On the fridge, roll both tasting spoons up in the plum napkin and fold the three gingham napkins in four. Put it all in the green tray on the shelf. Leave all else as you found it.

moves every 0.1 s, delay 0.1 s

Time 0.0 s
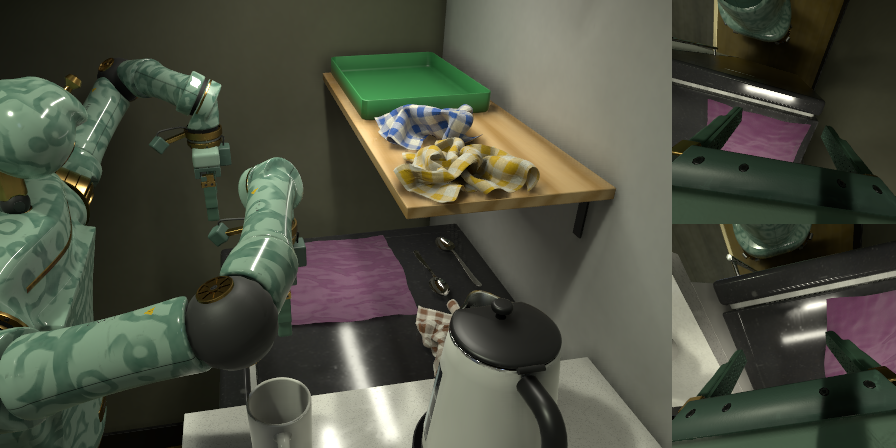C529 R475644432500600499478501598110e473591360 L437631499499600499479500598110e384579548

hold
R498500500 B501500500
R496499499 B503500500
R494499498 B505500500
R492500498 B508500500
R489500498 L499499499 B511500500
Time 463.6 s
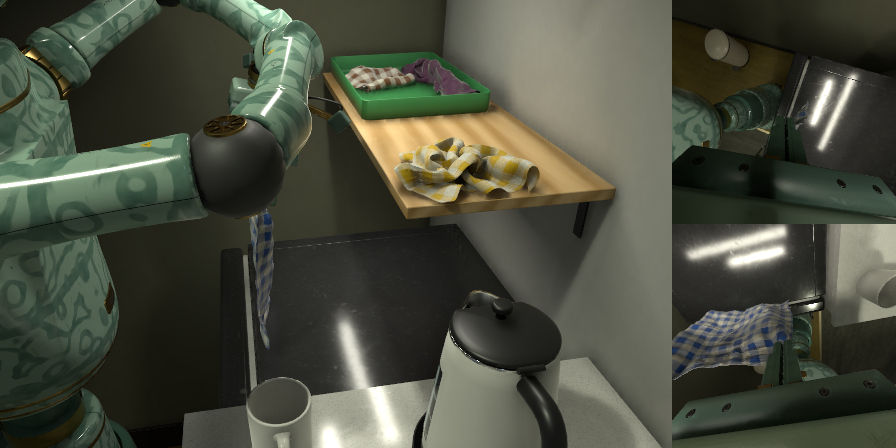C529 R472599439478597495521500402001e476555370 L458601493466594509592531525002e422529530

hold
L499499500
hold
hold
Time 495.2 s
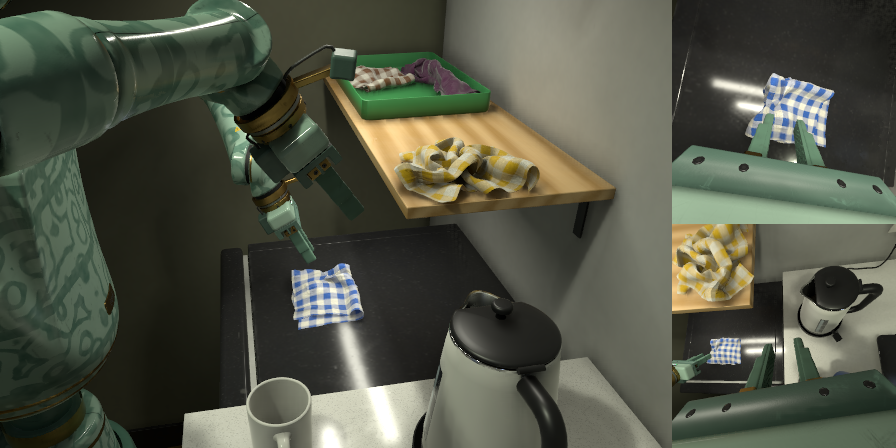C529 R502576391552583519534500406027e446524313 L485652483545589500514492401034e429565535

L510503476506497498500
L510505476505497498500
L510506478503498498503
L510511481
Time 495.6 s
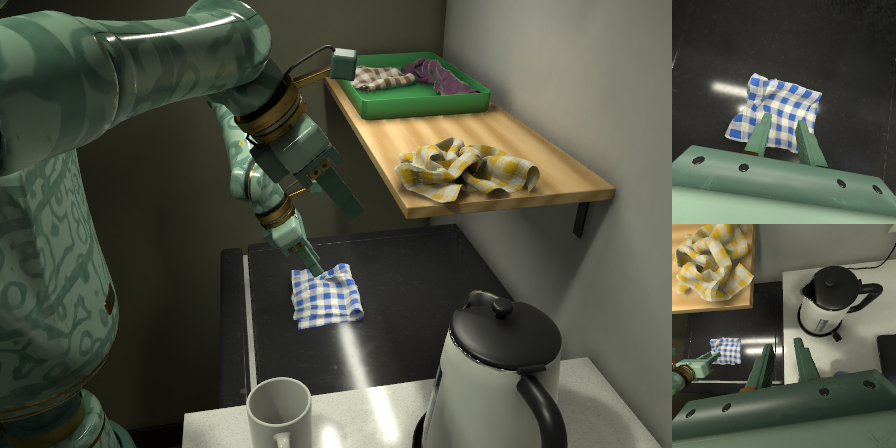C529 R503576391552583519534500406027e446524313 L489654474547588508518499402038e437568524

L510516484501500499500
L509522487
L507525489500500498500
L504524493
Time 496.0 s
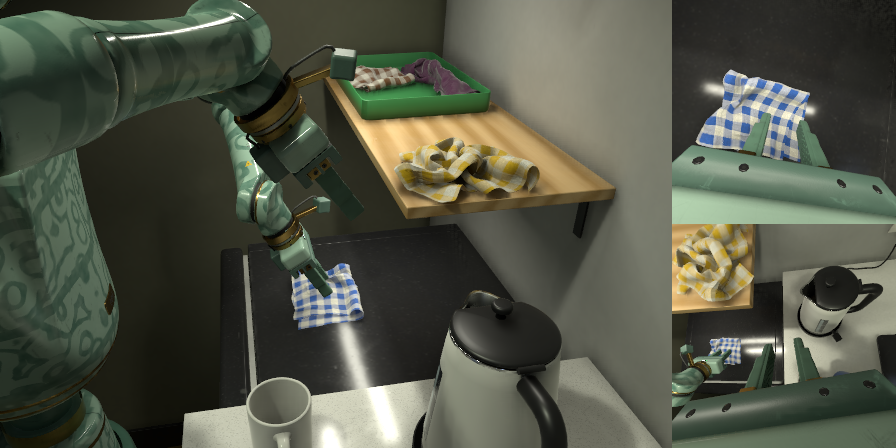C529 R503576391552583519534500406027e446524313 L493661467548587509518500402037e441575516

L502521497
L500516499
L500511500
L500505500
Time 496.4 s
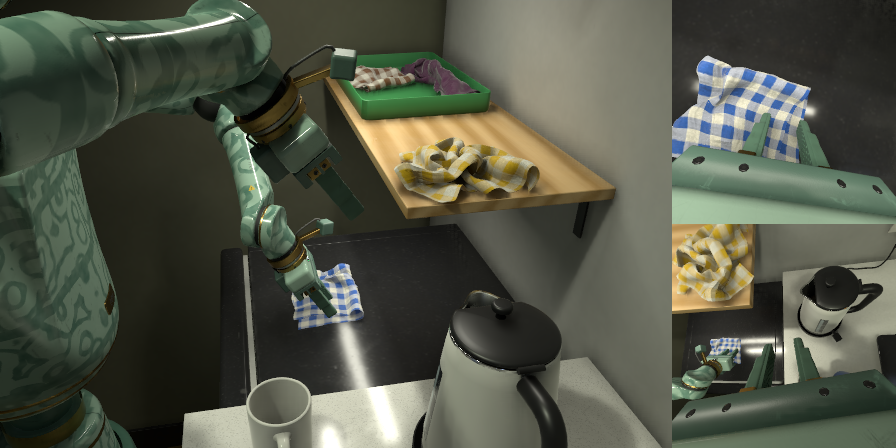C529 R503576391552583519534500406027e446524313 L494670466549587509518500402037e441580514

hold
hold
hold
L499502500501500500500
L500504500
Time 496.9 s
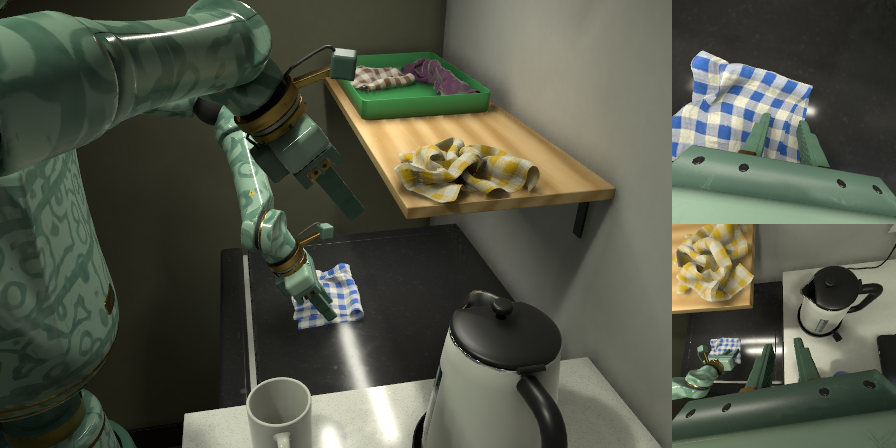C529 R503576391552583519534500406027e446524313 L494670466550586509518500402037e441581513

L500503500501499501500
L499502500
hold
hold
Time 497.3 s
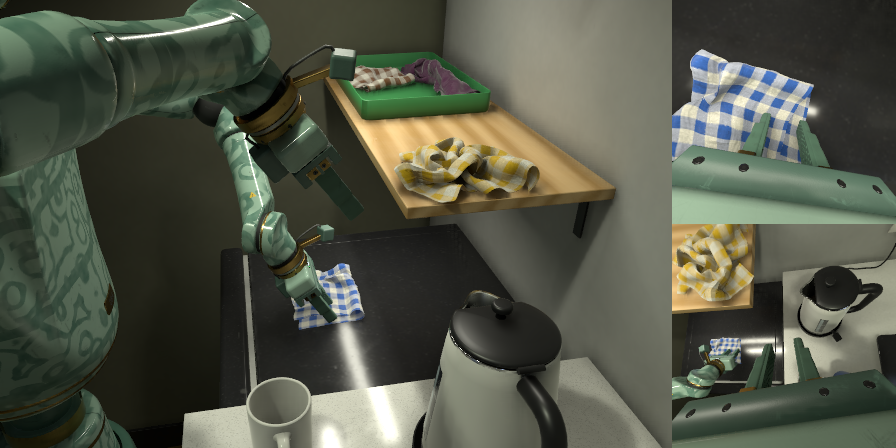C529 R502576391552583519534500406027e446524313 L494671466549587511519502402037e442581513

hold
L499502500500500500493
hold
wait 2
L499502500499500500492
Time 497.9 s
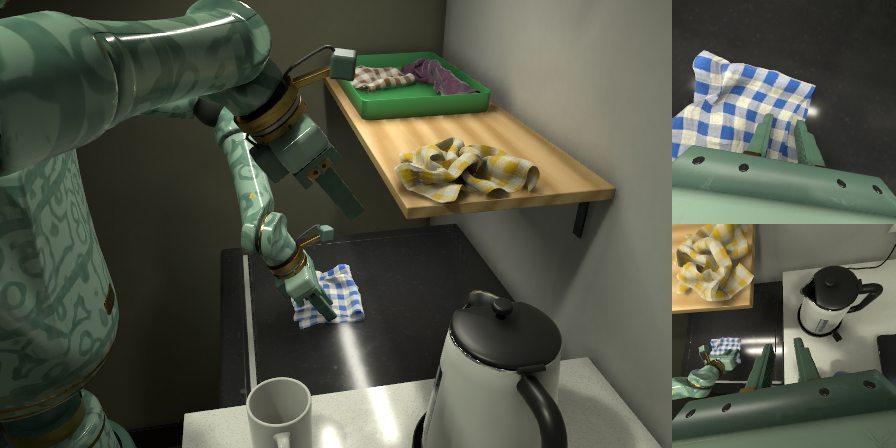C529 R502576391552583519534500406027e447524313 L494671466549586511519502402031e442581513

hold
hold
L500502500500500501500
L500502500500500501492
